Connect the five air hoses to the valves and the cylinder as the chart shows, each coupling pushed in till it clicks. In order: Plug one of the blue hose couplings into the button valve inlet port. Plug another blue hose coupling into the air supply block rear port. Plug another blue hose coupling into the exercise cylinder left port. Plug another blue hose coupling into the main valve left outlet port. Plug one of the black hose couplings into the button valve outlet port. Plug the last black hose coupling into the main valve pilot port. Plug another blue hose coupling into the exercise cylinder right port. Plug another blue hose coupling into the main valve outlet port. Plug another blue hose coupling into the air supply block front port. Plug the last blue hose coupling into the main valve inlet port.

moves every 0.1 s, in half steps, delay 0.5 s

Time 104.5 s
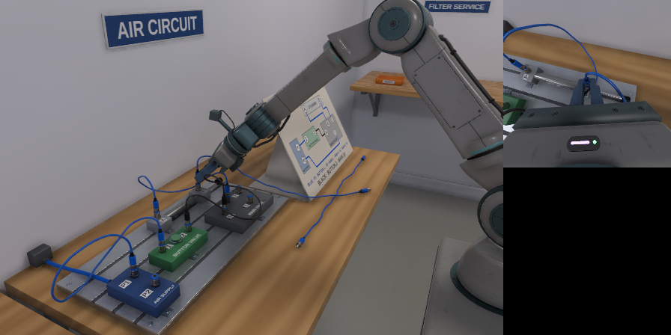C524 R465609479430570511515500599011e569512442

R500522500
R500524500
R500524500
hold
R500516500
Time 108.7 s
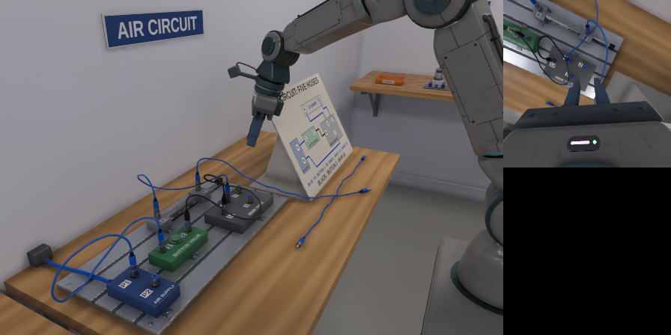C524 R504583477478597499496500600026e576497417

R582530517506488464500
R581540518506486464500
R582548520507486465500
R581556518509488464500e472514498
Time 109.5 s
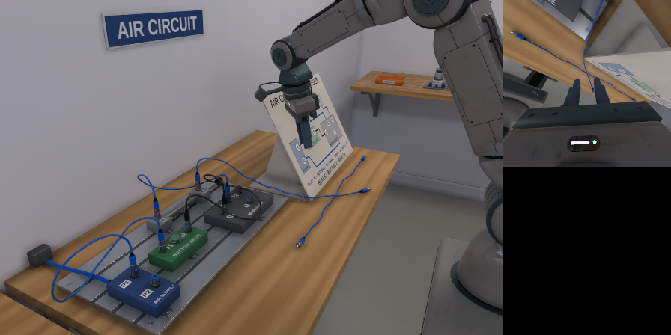C524 R539589484528596506478500598026e574498417

R563552512511490473500
R552544512508492478500
R542536509506494482500
R525522505504496489500
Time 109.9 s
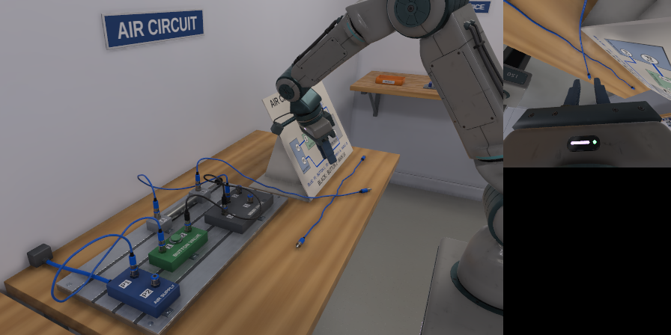C524 R556602487550585516469500595026e567502418

R510508502
hold
hold
R511508507
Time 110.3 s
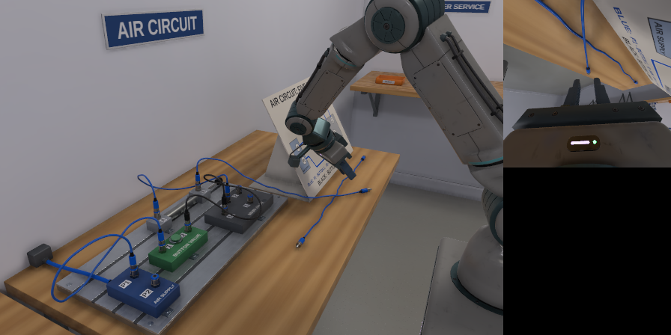C524 R568612490563573525463501593026e559508419

R523516512
R535526517
R539530522
R538534520503500500500
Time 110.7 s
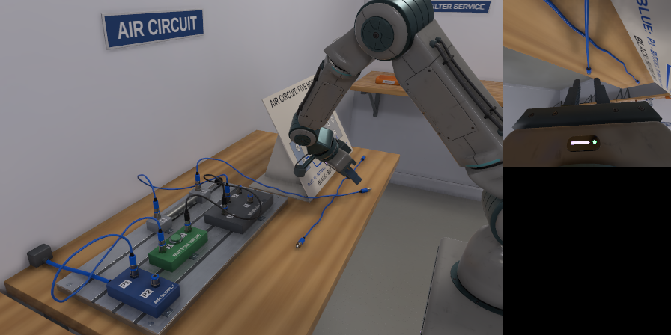C524 R571614491565571527462501592026e558509419

R528532515
R518526509
R509520505
R504514502
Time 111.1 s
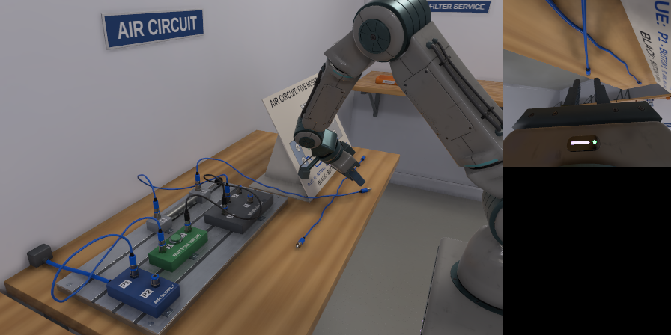C524 R576618493565571527462501592026e557511423

R500510500
R500508500
R500510500
hold
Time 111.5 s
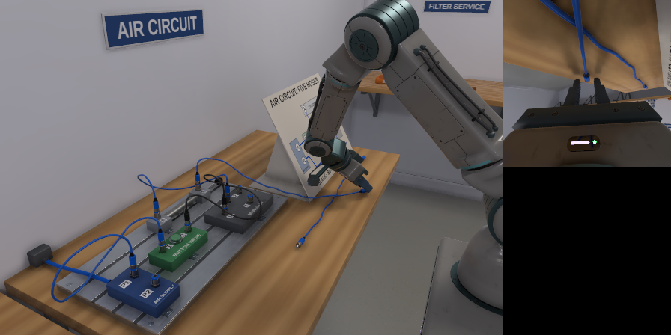C524 R581624496565570528462499592026e555514426

hold
R500510500498500501474
hold
hold
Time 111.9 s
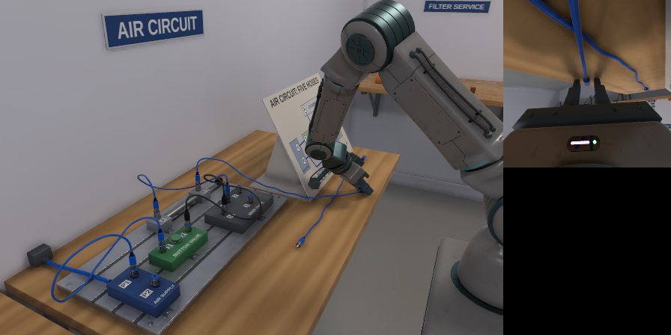C524 R582626497566570528461500592026e554515426

hold
R497504505
R491492505500500506500
R484476500499502508500
R478458492498506510500
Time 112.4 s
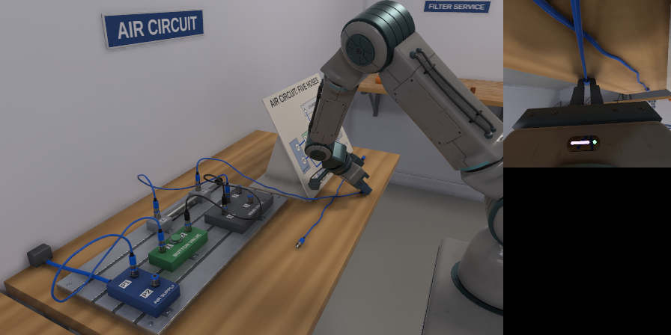C524 R582626496566570527462501592011e554515426

R470448489496512514500
R461442488494516518500
R454438486492520522500
R449438486491522526500
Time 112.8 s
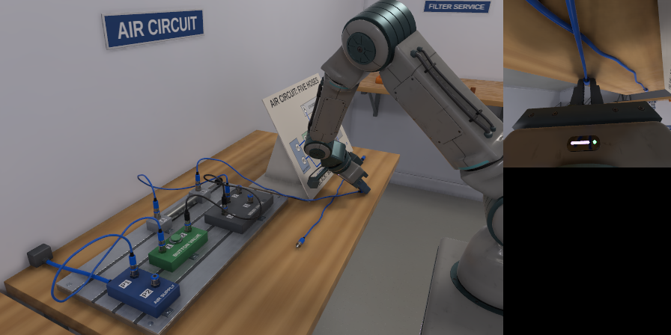C524 R580624496564572526462500593011e556513426

R446438485493522529500
R447438484495522531500
R447440484496524529500
R446444485496524529500
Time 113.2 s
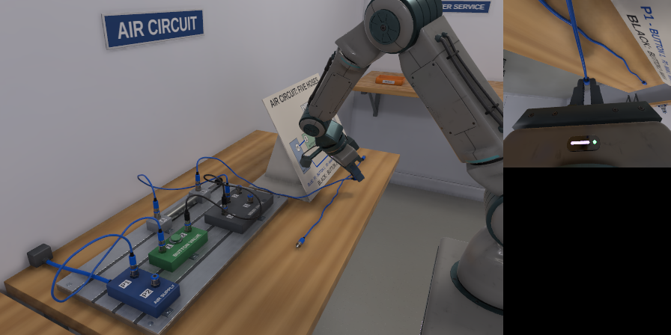C524 R572612493557580517473499596011e566505424

R445450484498524528500
R445454484499524530500
R443462485500522531500
R443470485502522530500
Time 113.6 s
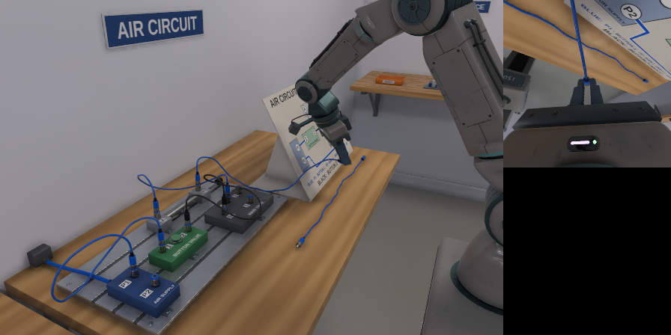C524 R561599490540591506489499599011e575499421

R442478484503522529500
R442484484504524530500
R440492485504524530500
R440496485507522530500
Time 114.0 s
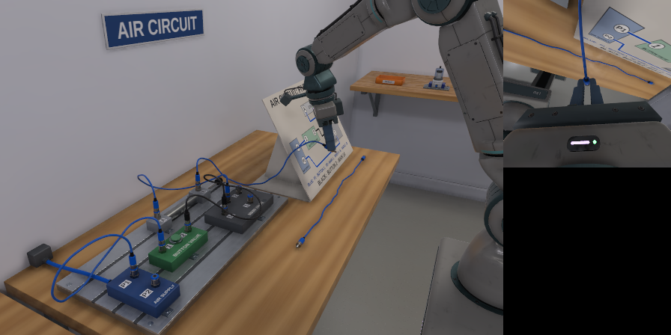C524 R549589487520598500506499600011e580496419

R440500485509522529500
R440500485509522529500
R442502486510522528500
R440504488513524528500
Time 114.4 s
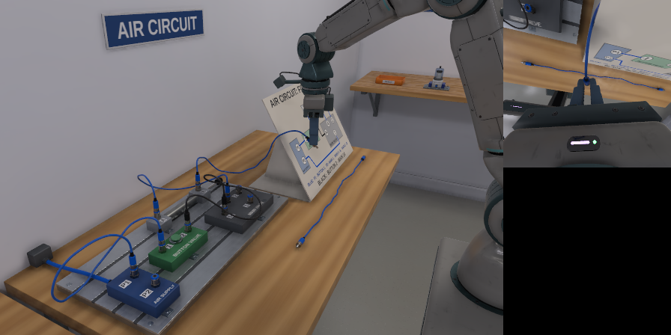C524 R536586484499600501523499597011e584493416

R440506488513524528500
R440510488515522527500
R440516488515522527500
R440520488516522526500
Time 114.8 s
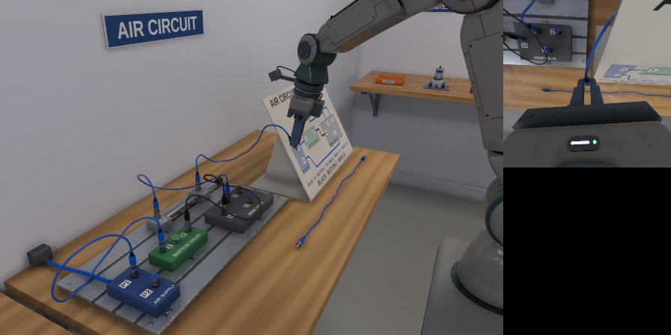C524 R524586481480598509539499592011e586492412

R443526488518522524500
R443532491518522524500
R448534491518522521500
R454534492515520518500
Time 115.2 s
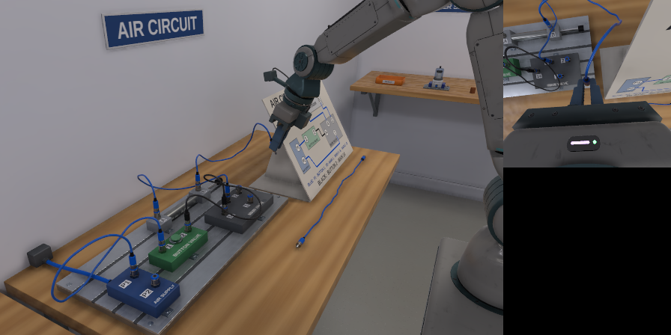C524 R511588478464590524554499584011e586491409

R460530492516516516500
R471526496513514512500
R479516497508510509500
R490508498504504505500
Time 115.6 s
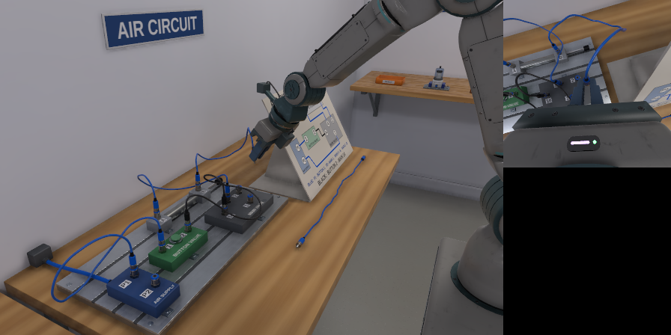C524 R500595476456580541568499574011e578494405

hold
hold
hold
hold
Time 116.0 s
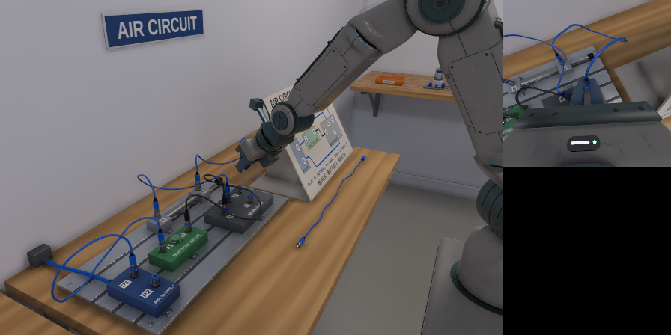C524 R493600475453571553575500566011e567499398

R500512503
R500524503
R498532501
R500530500
R500526500
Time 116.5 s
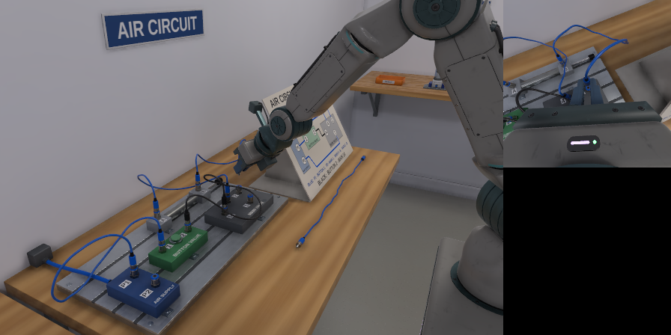C524 R493600475453570553575500566011e566499398

R500522500
R500518500
R500520500
R498524501
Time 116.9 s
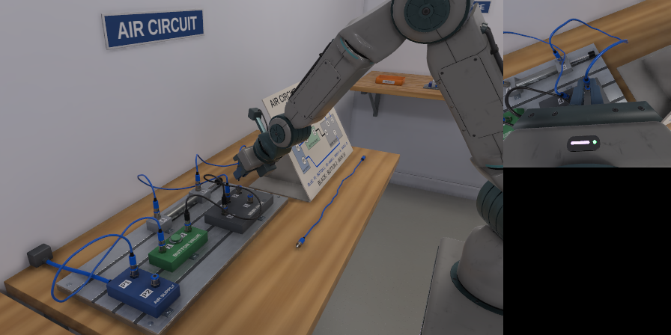C524 R492606475453570553575500566011e563501400

R498526501e490510516
R498524501
hold
R498510501
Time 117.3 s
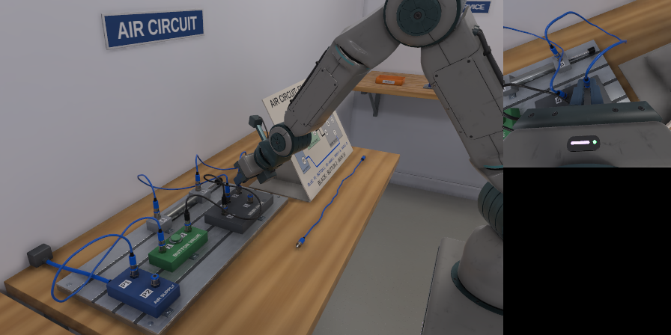C524 R492609475453570554575500566011e562502402

R498506501
hold
hold
R500500500500500500500
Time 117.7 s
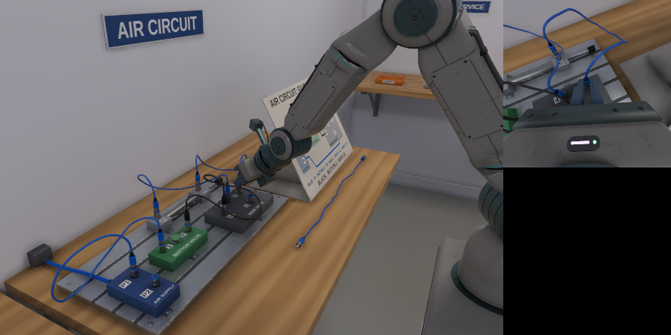C524 R492611475452569554575500566011e561502403

hold
hold
hold
R498500501500500500515
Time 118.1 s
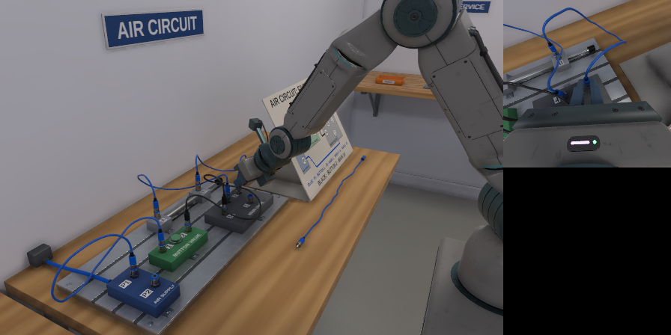C524 R492611475453570553575500566011e562502403

hold
R500500500
R508496494499500498500
R514490486
R519480479497502497500
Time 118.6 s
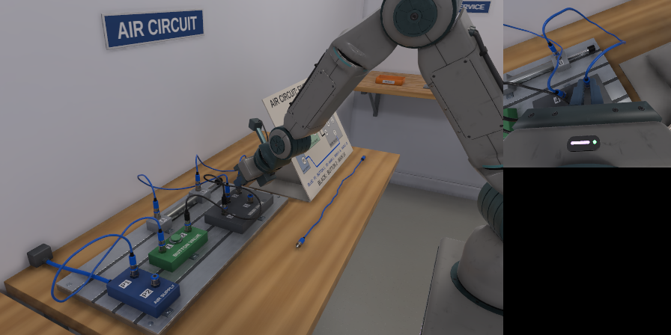C524 R492611475453570553575500566013e562502403

R523474478493506495500
R525470477491510492500
R528468477485514489500
R526468478481518487500
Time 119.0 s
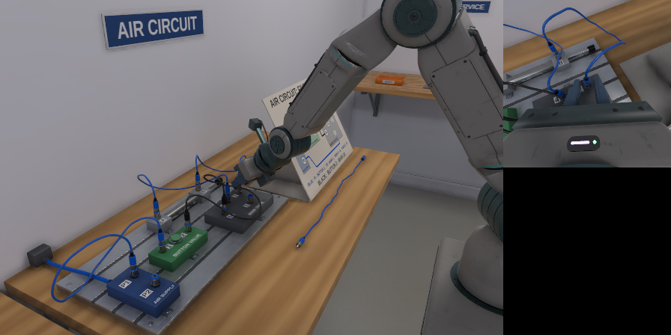C524 R493610474453571553575500566026e563501402

R524468482477522485500
R523468484476524484500
R524468485473526483500
R526472484473526483500
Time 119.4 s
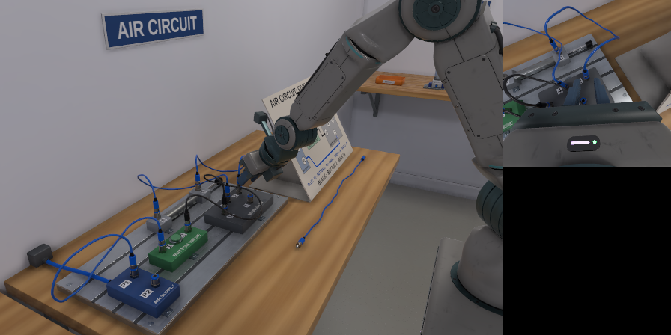C524 R498604470459575552578500562026e566499391

R528478484473524486500
R527486482471524488500
R529492481470524489500
R527500482471524490500
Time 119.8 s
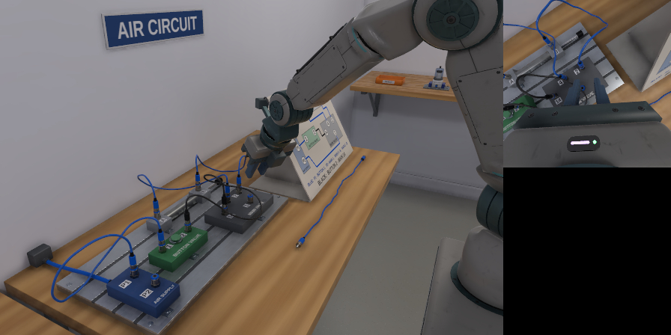C524 R503597465474586544587501550026e565501380

R526506481469524492500
R527514480469524492500
R526518481469524495500
R527520482471524496500
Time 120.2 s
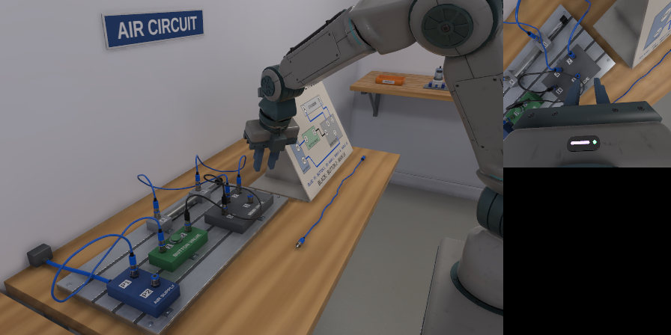C524 R509593461489595528594501533026e563502381

R526522484469524497500
R524524482470524499500
R524524482469524500500
R524524482469524503500
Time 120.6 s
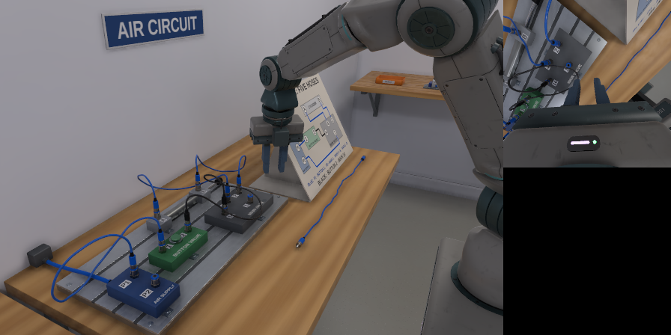C524 R514595457499600508599500516026e561503386

R523524484469524503500
R523524484470522504500e489510533
R524524482470522505500
R524524482471524506500
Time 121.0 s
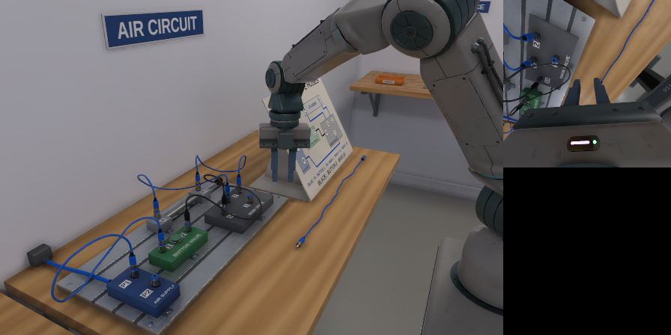C524 R519599454500599487600500498026e559504393

R524524485471524509500
R524524485471524509500
R523524484472524510500
R521522485473522512500
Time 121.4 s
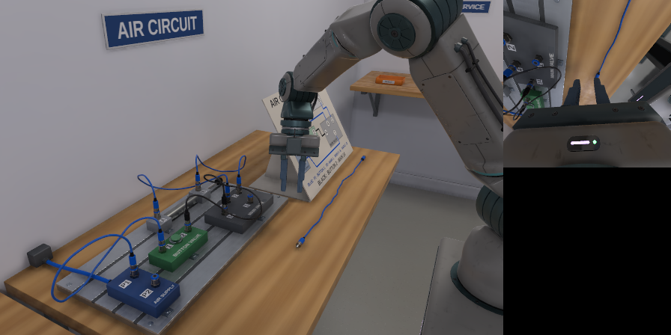C524 R524604450493594465598500481026e557506401

R520518486478520511500
R518516490481516508500
R514514491485512507500
R509508495491508505500
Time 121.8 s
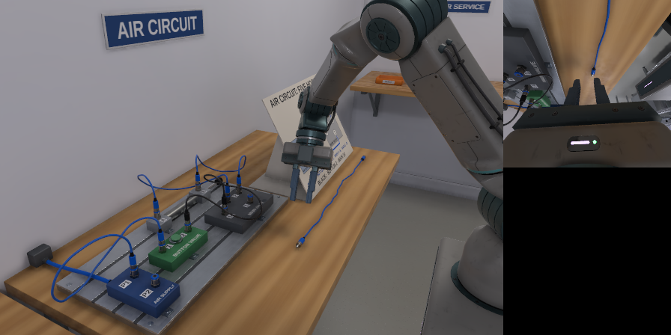C524 R529610447480584449593500464026e556507409

R503502497
hold
hold
R494508490500498500500
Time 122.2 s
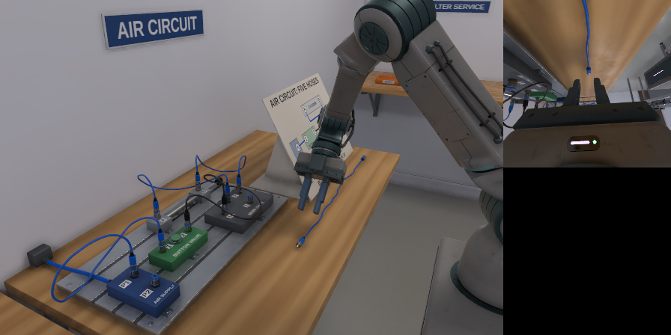C524 R533613444467573440588500452026e556509417

R485516476
R476526462499498498500e480512483
R475530458499496498500e478514480
R478532461e479516484
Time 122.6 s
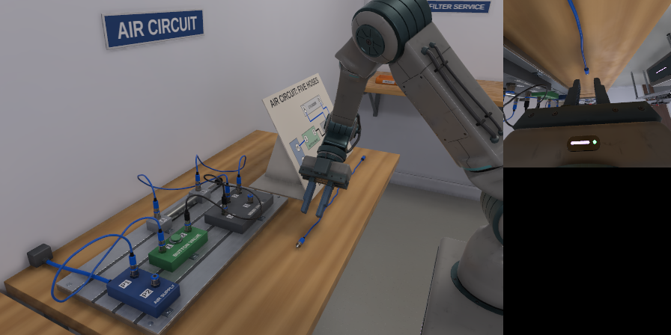C524 R534614444464571439586500450026e556510417

R483530470
R490524482
R495516491
R499510496
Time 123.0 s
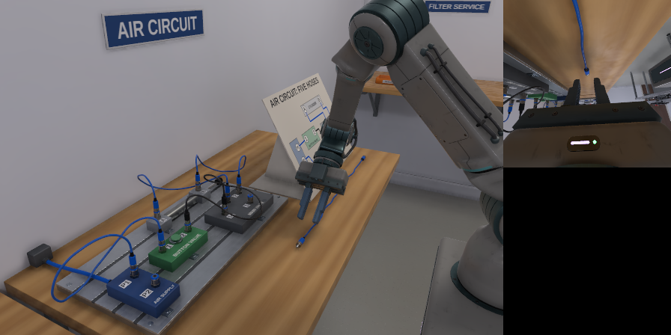C524 R530618438466571438587499451026e553512414

R497508497
R499508498
R500508500
R501508502
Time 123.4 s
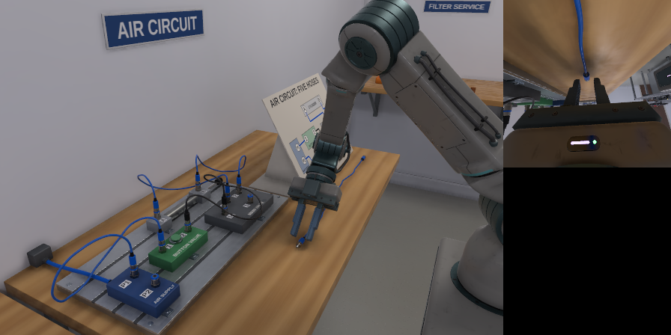C524 R527624433466571438588499452026e550514413

R500508500
hold
hold
R500508500502498499474
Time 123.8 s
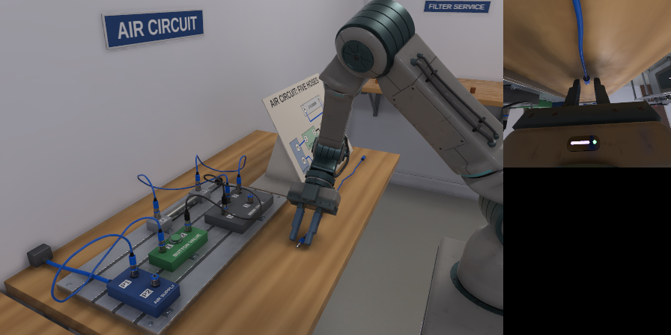C524 R527626432466571438588499452026e549515414

hold
hold
hold
R499500498
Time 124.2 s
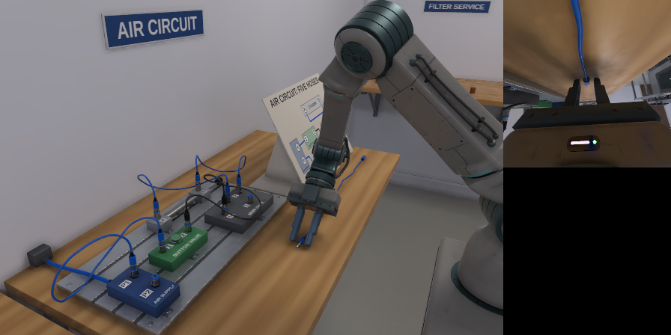C524 R527626432466570437588500452026e549515414

R498488494504498499500
R494468487506496498500
R493450477509490495500
R489440465513486494500e544450437
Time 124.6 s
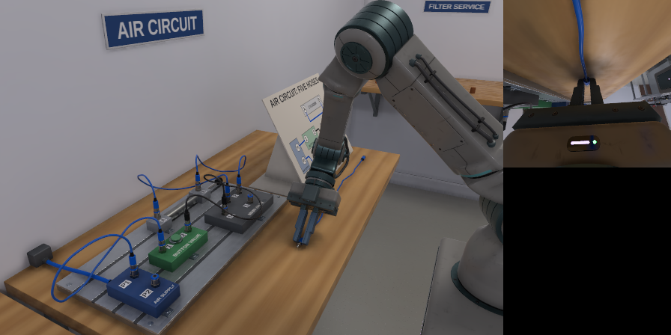C524 R527626432467570437588499453011e549515414

R484430453518480493500e558444425
R482424445520476493500e572442424
R481424440525474492500e581446429
R480428436525474492500
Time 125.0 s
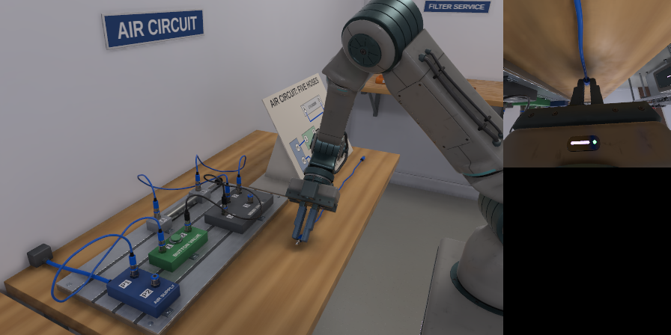C524 R526620430470573439590500456011e553510409

R477430433526474494500
R477436436527472495500
R477444436527472495500
R477454436526472497500
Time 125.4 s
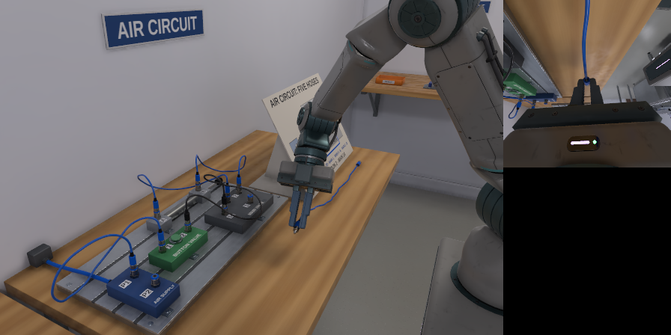C524 R523605419484583447596500471011e568498393

R477464436526474499500
R476474437527474501500
R474484438527472501500e510502465
R472492442527472504500e501506460
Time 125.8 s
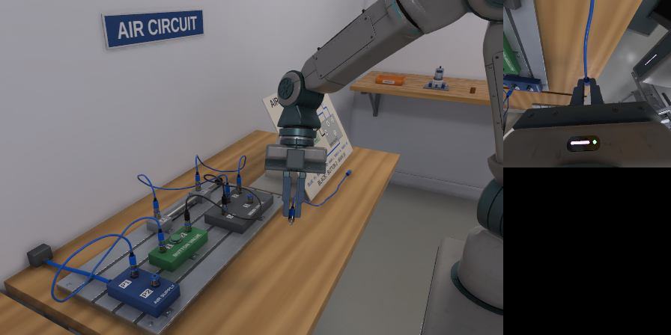C524 R518591405496593463600500490011e583491385

R469496448525474505500
R467498455526474507500
R461502463526472507500
R454504473526472509500
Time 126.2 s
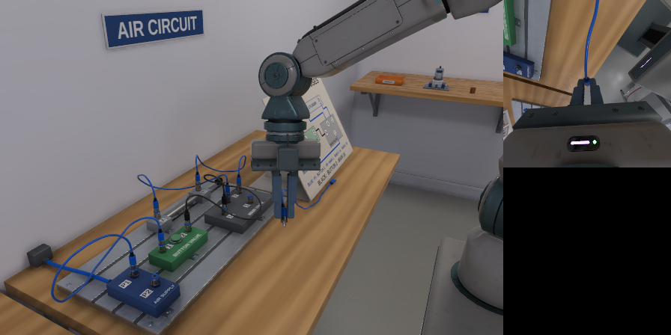C524 R514586393501598479600500507011e589490382

R450504484525472511500
R445504494526474512500
R439504502526474512500
R436506507524472513500
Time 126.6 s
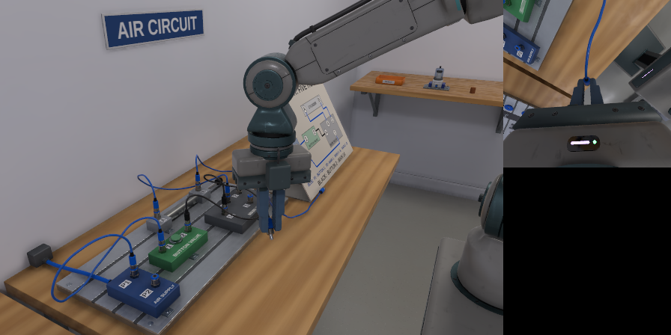C524 R506585381500600501595500530011e587492371

R433506514523472515500
R435508516523474518500
R433510514521474519500
R436514514521472519500
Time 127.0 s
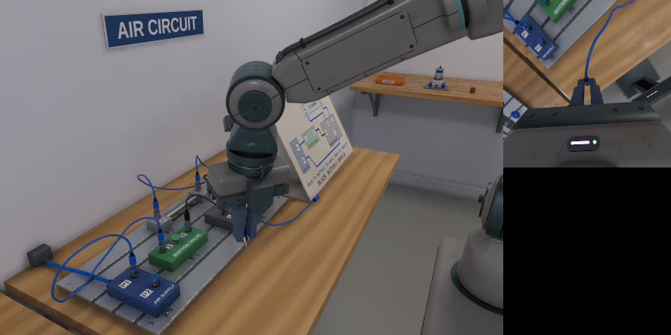C524 R495586379490598518588500548011e583496363

R438518516520472520500
R440526516518472521500
R442530515518474521500
R448534513516474523500
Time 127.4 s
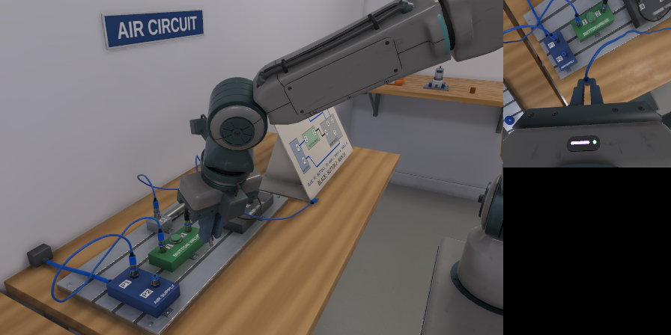C524 R481588382475592530577500564011e577501358

R454532510514476520500
R464530510511480517500
R471526509507484515500
R483518504506488510500
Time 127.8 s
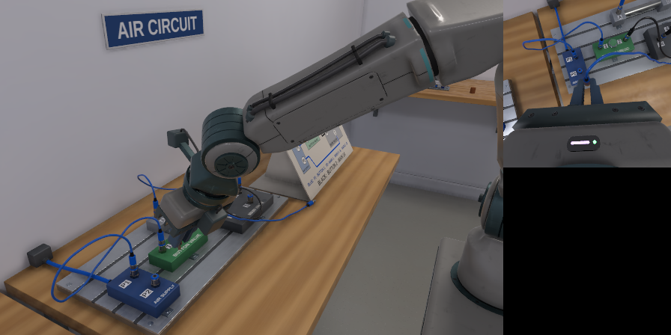C524 R468593385456582535562500578011e572505354

R493506504
hold
hold
hold
